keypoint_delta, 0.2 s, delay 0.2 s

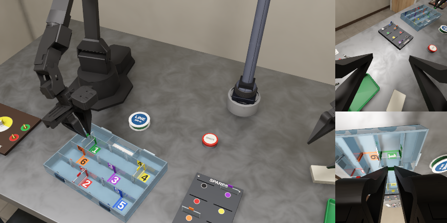R -227 656 589, 33 92 -20, 55 -1 84, 11. L 319 554 436, -73 64 -23, -30 0 95, 66. Camera 728, -1 70 71, 100 1 0

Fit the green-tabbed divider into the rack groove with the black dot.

R500481501502501503497501496 L500500500
